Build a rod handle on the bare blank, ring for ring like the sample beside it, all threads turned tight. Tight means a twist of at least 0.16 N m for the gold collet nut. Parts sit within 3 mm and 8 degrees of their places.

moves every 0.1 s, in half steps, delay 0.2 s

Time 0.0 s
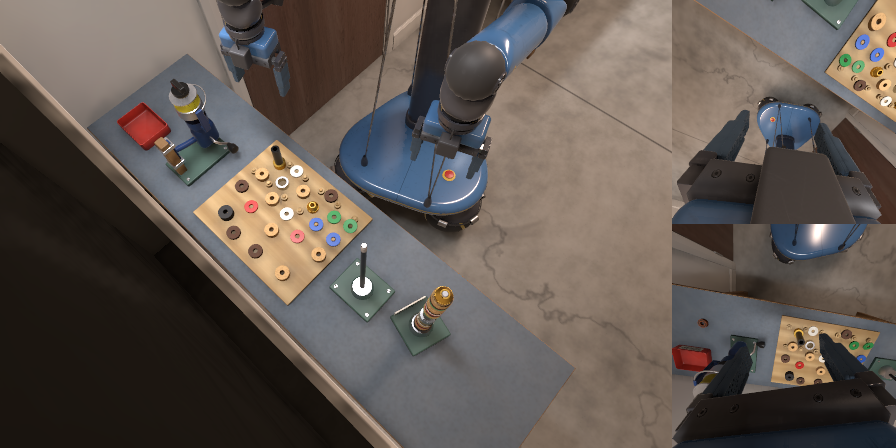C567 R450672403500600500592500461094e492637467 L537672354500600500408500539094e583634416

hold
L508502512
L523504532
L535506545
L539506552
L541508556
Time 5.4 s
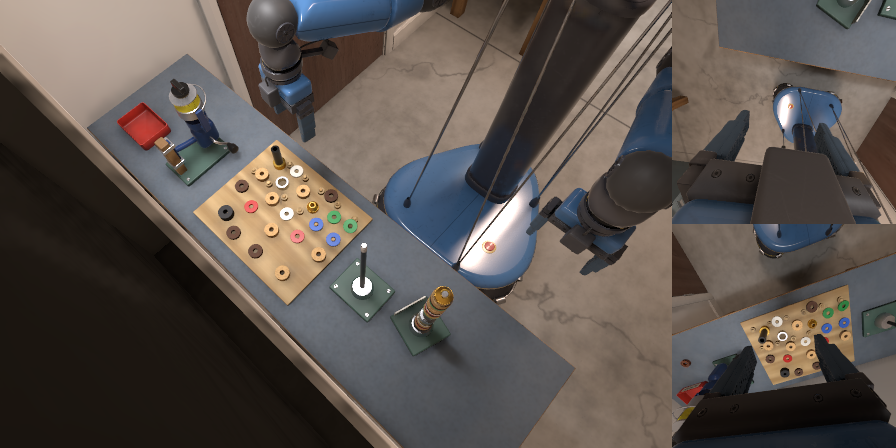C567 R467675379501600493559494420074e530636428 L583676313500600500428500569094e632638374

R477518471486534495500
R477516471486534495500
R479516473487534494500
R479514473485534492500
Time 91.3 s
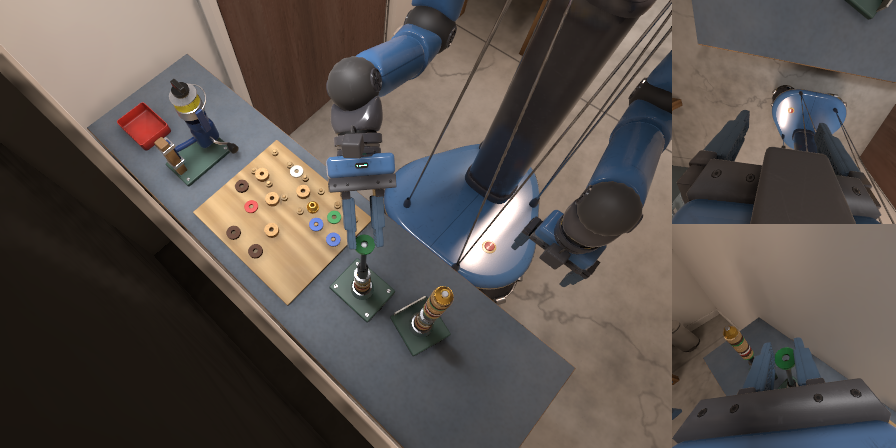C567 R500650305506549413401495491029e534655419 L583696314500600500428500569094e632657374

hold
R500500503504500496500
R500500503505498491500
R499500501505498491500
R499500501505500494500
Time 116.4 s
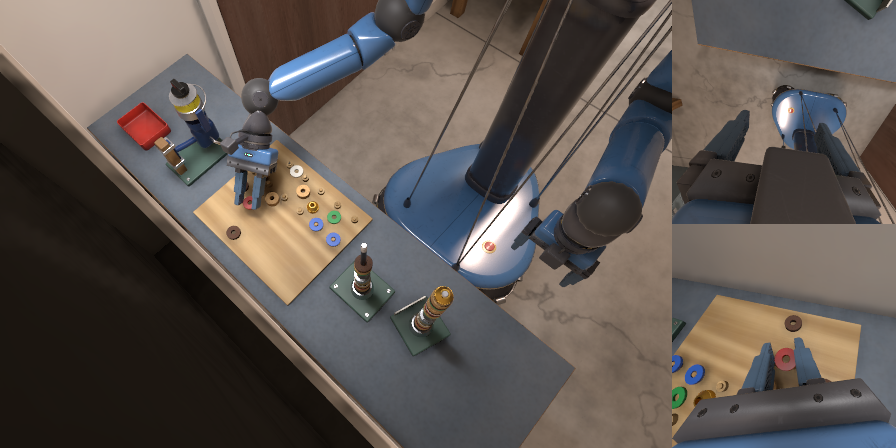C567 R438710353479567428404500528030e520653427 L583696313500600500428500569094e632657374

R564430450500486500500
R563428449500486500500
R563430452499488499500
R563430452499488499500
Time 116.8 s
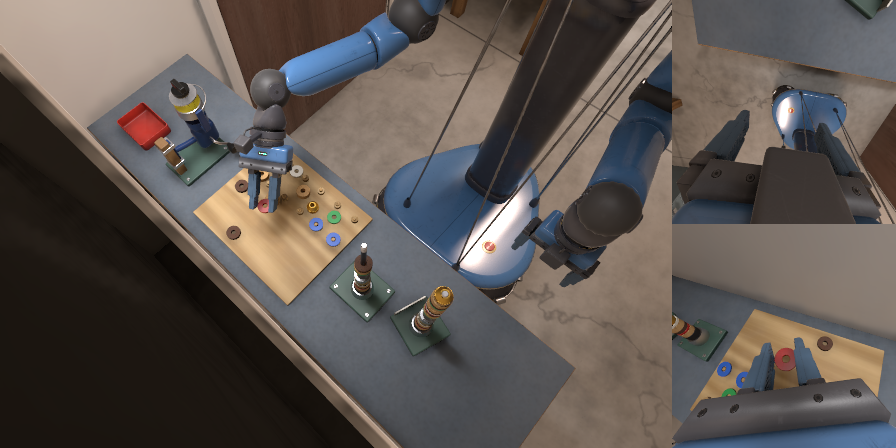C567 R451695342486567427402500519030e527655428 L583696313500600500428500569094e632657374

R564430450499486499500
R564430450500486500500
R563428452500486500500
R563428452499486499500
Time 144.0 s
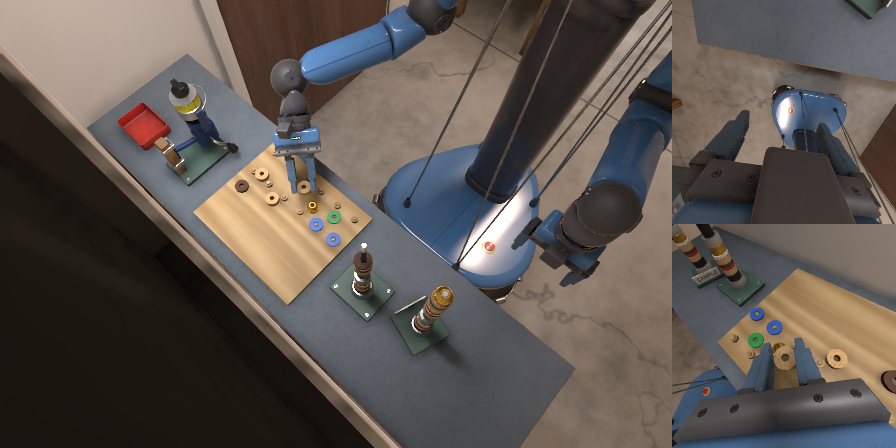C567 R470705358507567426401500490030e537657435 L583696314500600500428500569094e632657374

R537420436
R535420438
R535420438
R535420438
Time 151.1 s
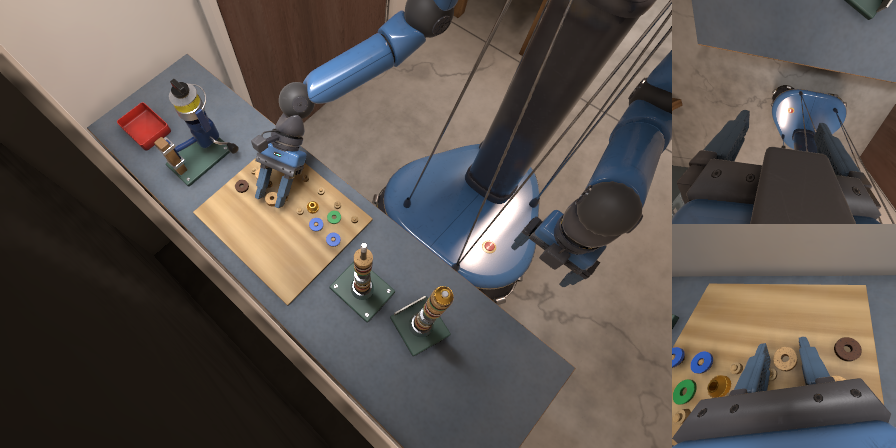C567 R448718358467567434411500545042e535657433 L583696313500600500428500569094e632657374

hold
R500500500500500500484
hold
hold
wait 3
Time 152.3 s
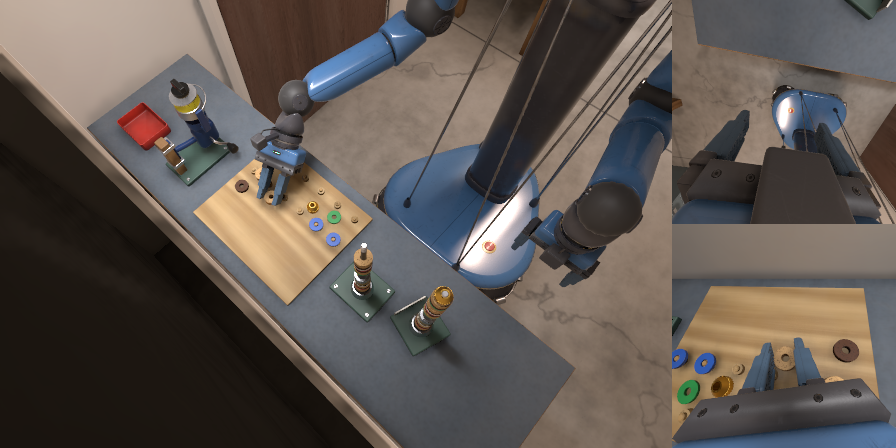C567 R448715358467567434411500545029e536657434 L583696313500600500428500569094e632657374

R538432459500486500500
R549430447500482500500
R553430445499482499500
R553430448499482499500
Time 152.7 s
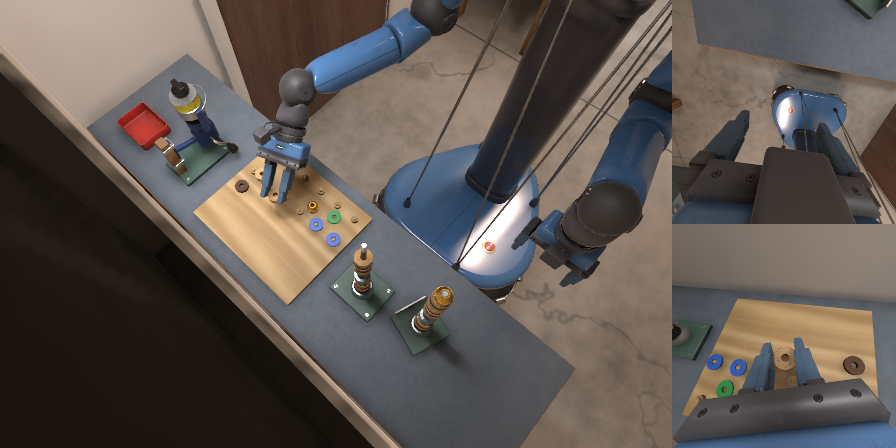C567 R454702352472567431407499538029e538657434 L583696314500600500428500569094e632657374

R551428447500480500500
R551428447500480500500
R551428447499482499500
R551428447499482499500
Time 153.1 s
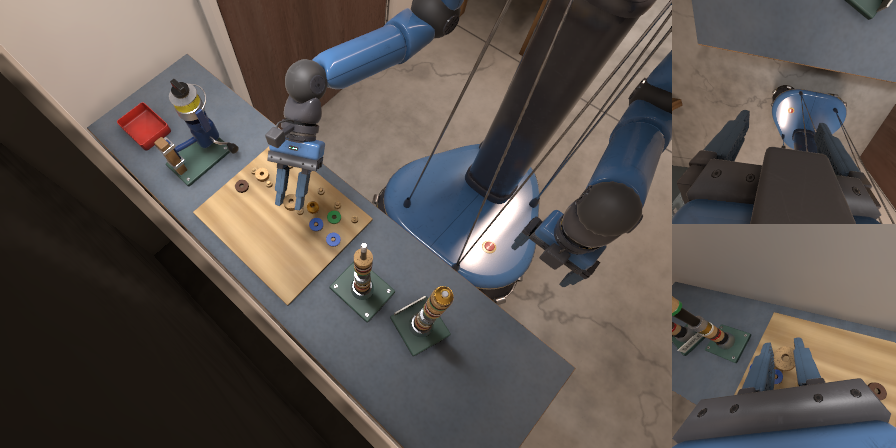C567 R466686340482567428403499524029e538657433 L583696313500600500428500569094e632657374

R551430447500480500500
R551428447500480500500
R553428448500482500500
R553428448499482499500
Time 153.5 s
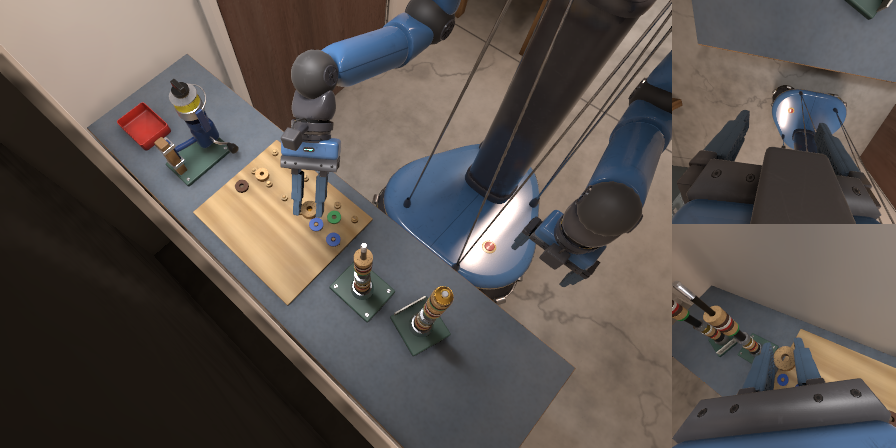C567 R477671328492567426401500510029e535656428 L583696313500600500428500569094e632657374

R553430448499480499500
R553434445500482500500
R555446442500486500500
R551466447500490500500
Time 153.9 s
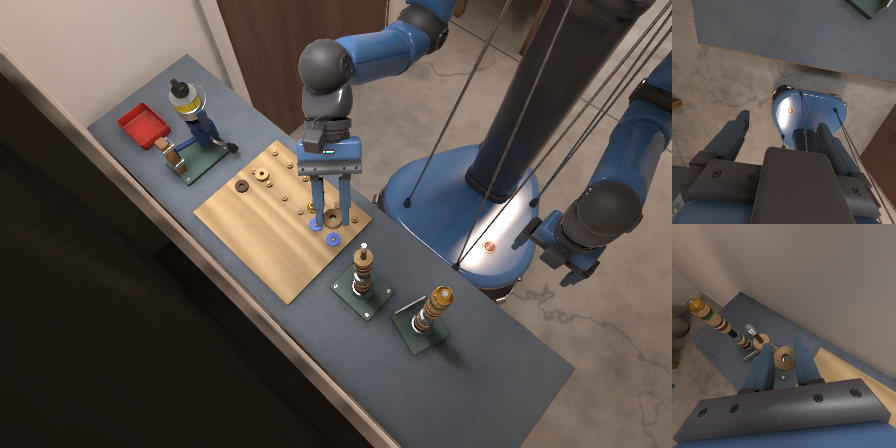C567 R489655316503567426400500496029e530654418 L583696313500600500428500569094e632657374

R542492457
R527504473499498499500
R512504490
R501500499
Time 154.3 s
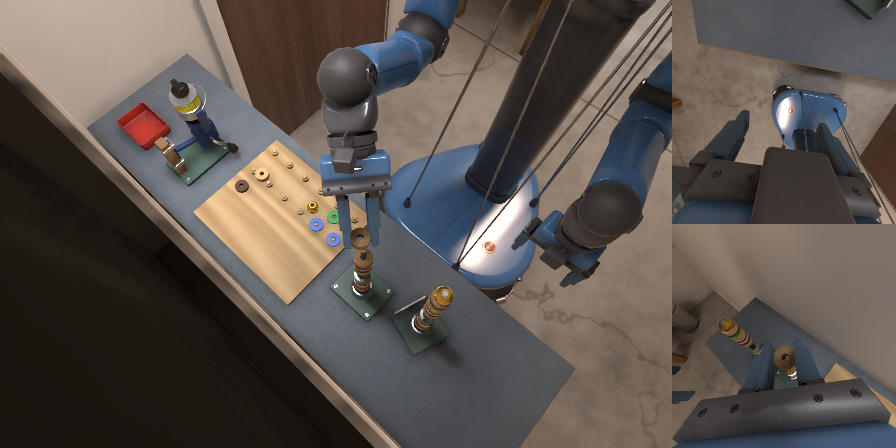C567 R499650306507567426400500490029e529651409 L583696313500600500428500569094e632657374

hold
hold
hold
hold
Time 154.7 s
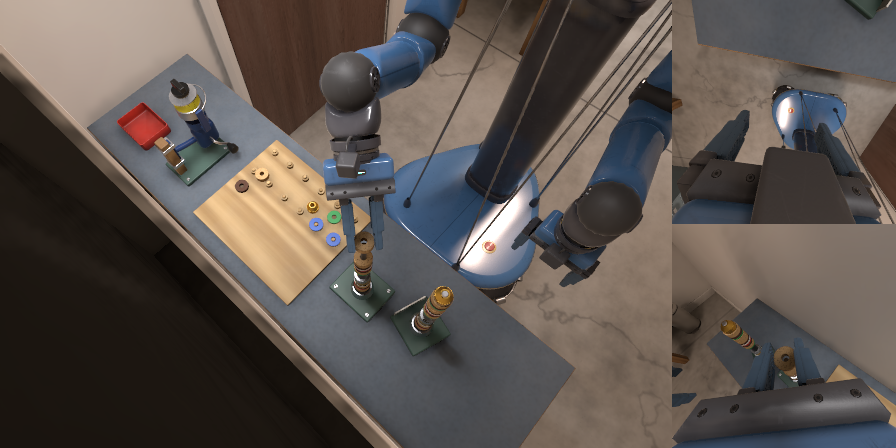C567 R500650305508567426401500490029e529651409 L583696313500600500428500569094e632657374

hold
R501502501
R500508503
R499518501
R500528500
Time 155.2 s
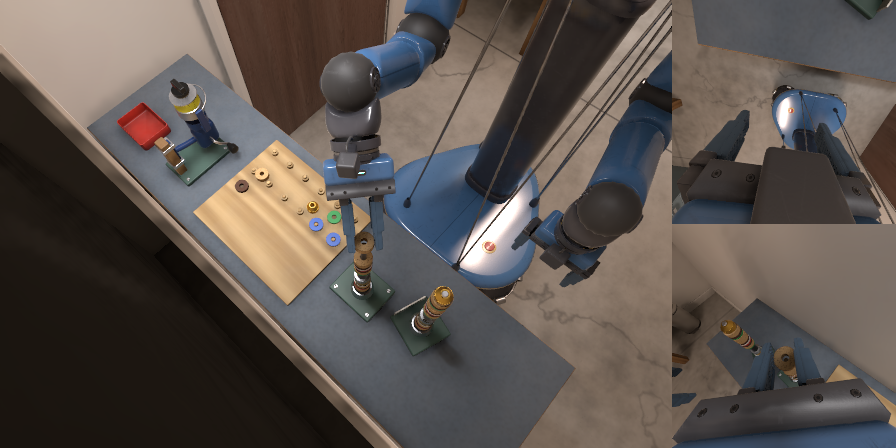C567 R500650305508567426401500490029e529651409 L583696313500600500428500569094e632657374

R500548500
R500560500
R500556500
R500540500
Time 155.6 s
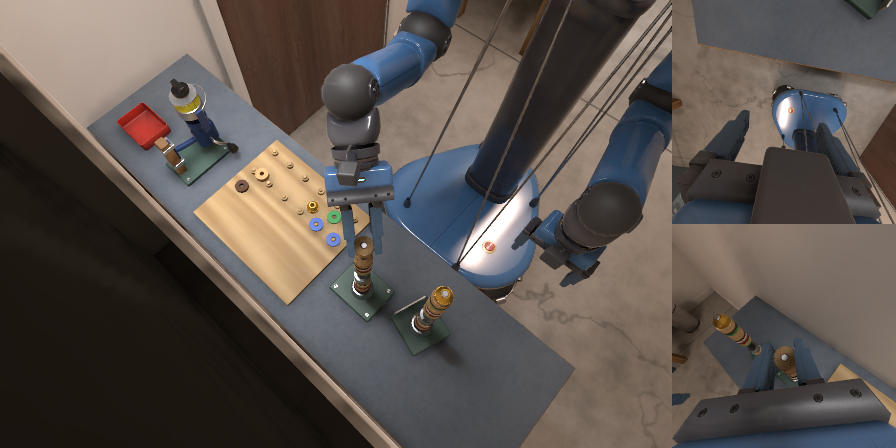C567 R500657305508567426401500490029e531652412 L583696313500600500428500569094e632657374

R501522501
hold
R500500500
hold
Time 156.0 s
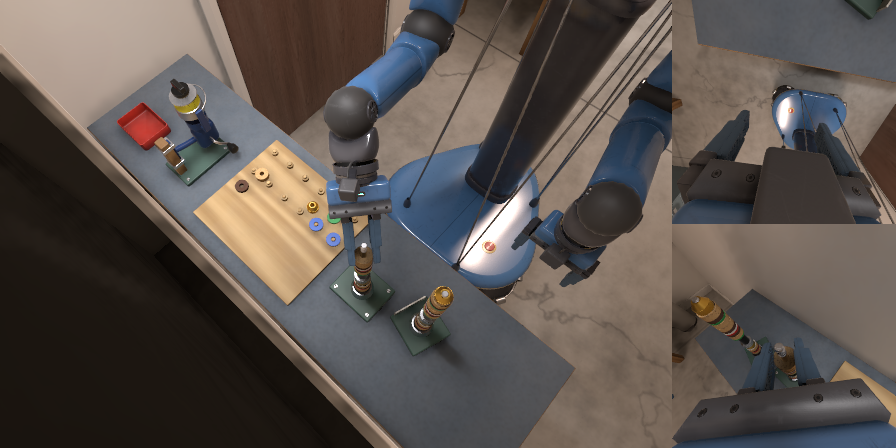C567 R500666305508566426401500490029e533653415 L583696313500600500428500569094e632657374

hold
R500500500500500500513
hold
hold
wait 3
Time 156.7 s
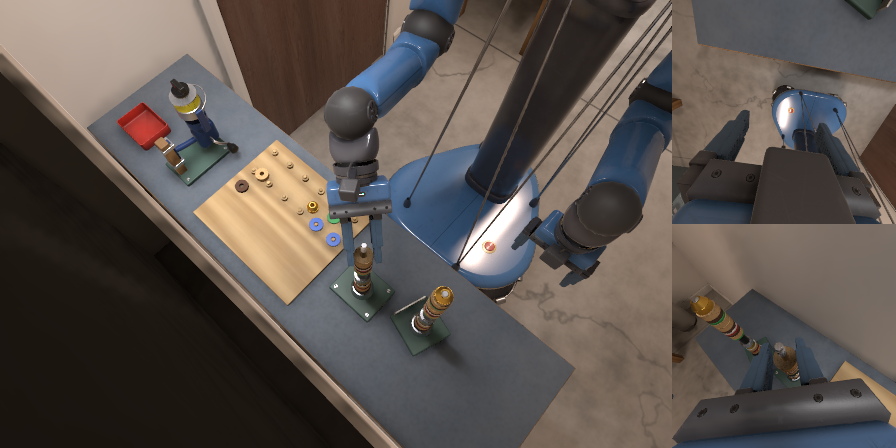C567 R500666305508567426401500490040e533653415 L583696313500600500428500569094e632657374

R498498514
R496498540
R490510561500504500500
R482536570500512500500
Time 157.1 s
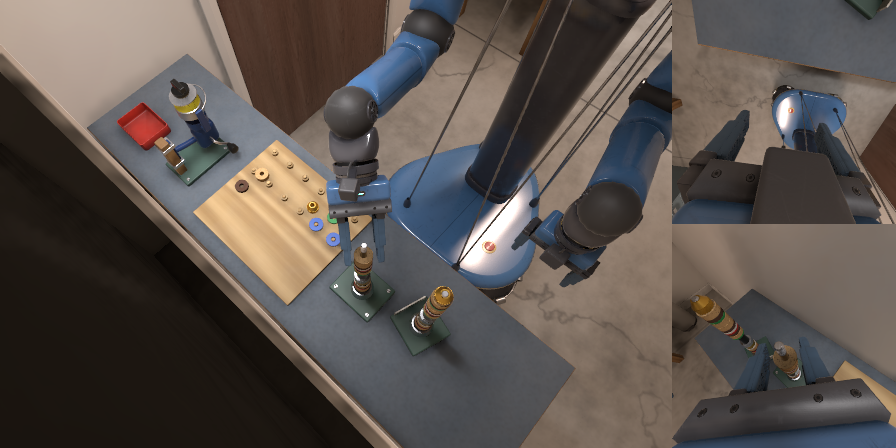C567 R500666306508567426401500490042e533654415 L583696313500600500428500569094e632657374

R476558570500518500500
R473572562500520500500
R473578556500522500500
R473582556500524500500
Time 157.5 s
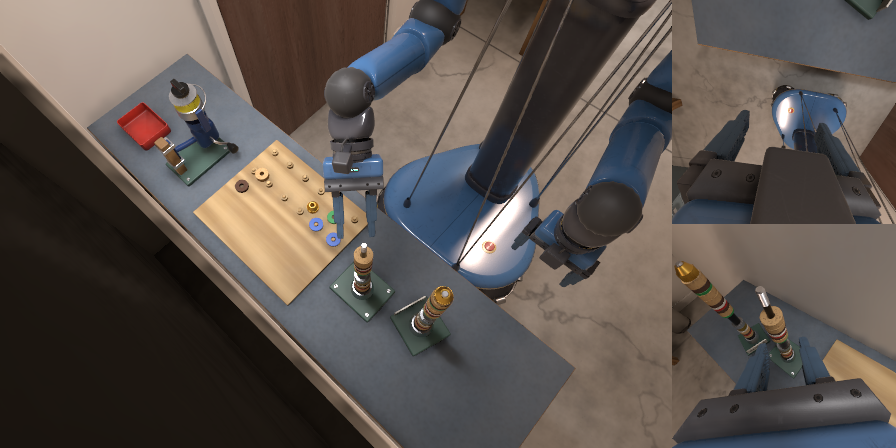C567 R496673321502567425400500498042e539657428 L583696314500600500428500569094e632657374

R471582558501524501500
R473580556501522501500
R474578558500522500500
R474578558500522500500
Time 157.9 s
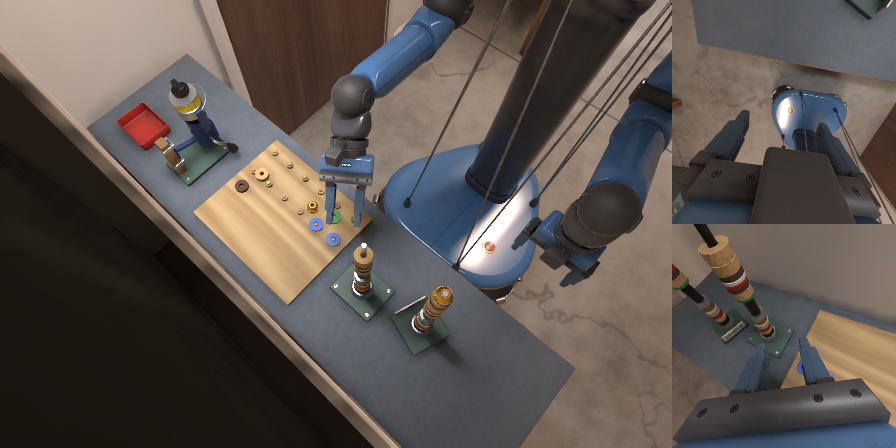C567 R490691333489567426401500515042e546658439 L583696313500600500428500569094e632657374

R478572548501518501500
R486558530501512501500
R492538515500506500500
R497516506
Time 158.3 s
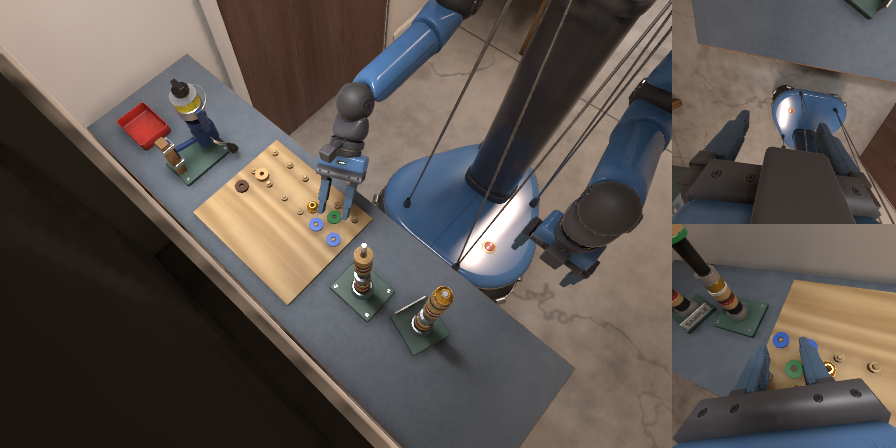C567 R485708345478567429405500530042e552657445 L583696314500600500428500569094e632657374

R500502500
hold
hold
hold
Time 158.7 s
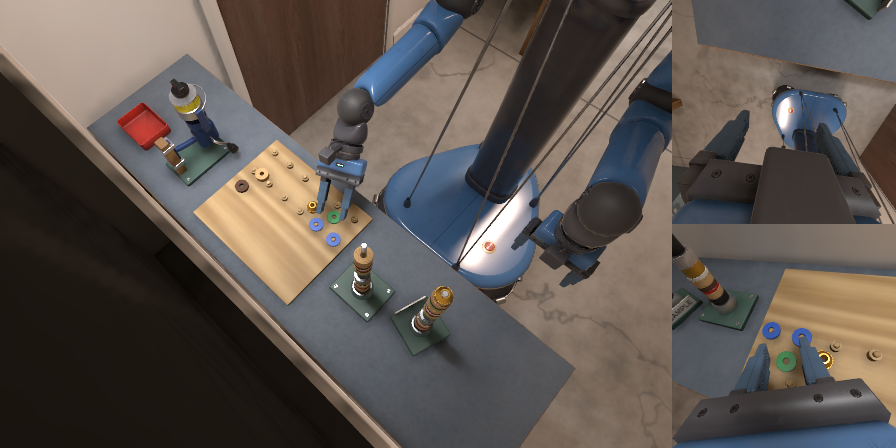C567 R484713347476567430405500533042e552657445 L583696313500600500428500569094e632657374

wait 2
R501512499
R503522497
R501524499
R500520500
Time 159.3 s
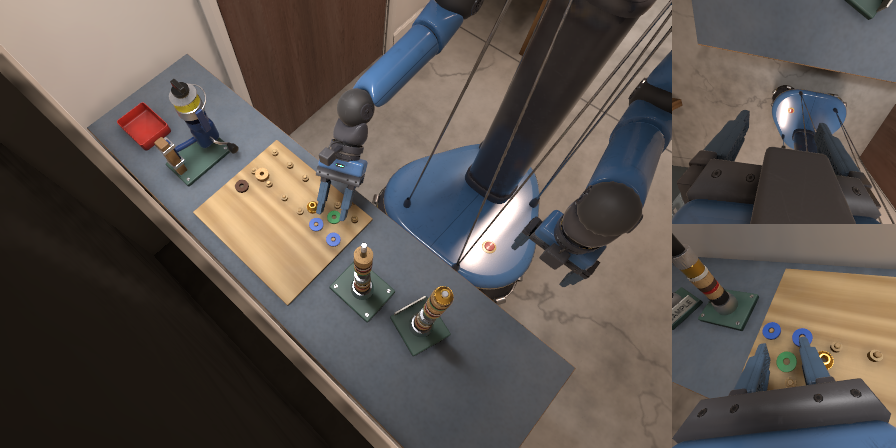C567 R484714347476567430405500532042e552657445 L583696313500600500428500569094e632657374

R500512500
hold
R500500500
hold
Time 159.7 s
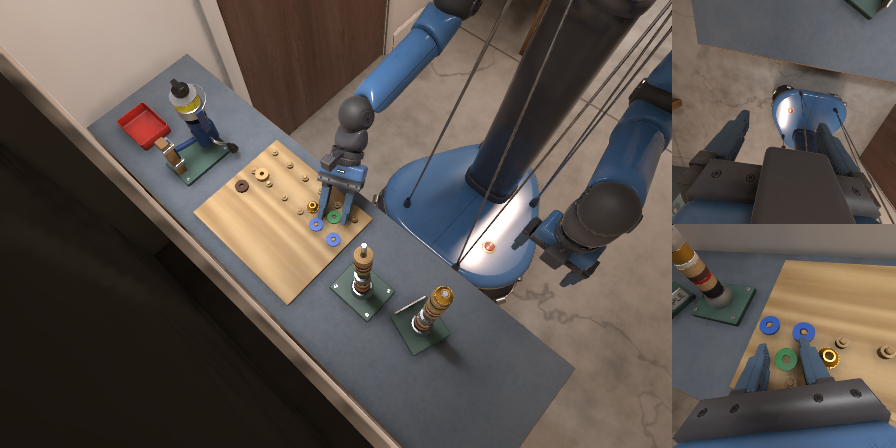C567 R484718347476567430405500532042e551657444 L583696313500600500428500569094e632657374

R500500500500502500500
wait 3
R500500500500500500485
hold
hold
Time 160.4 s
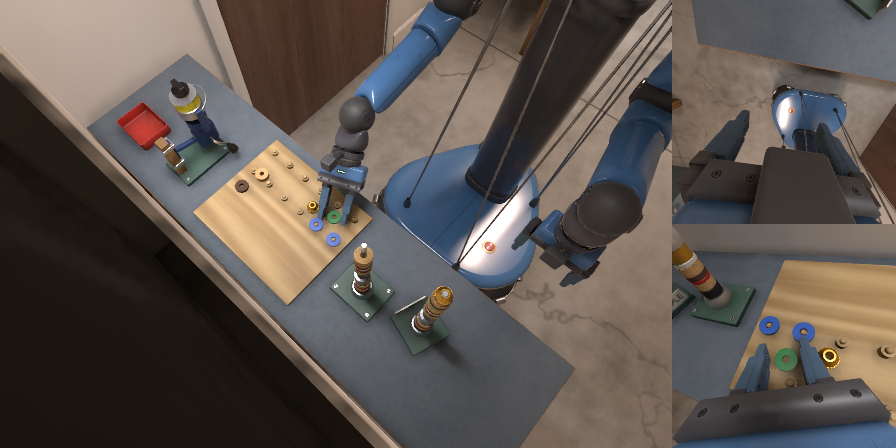C567 R484719346475567430406500533042e551657444 L583696313500600500428500569094e632657374

hold
hold
hold
R500492500
R500482500
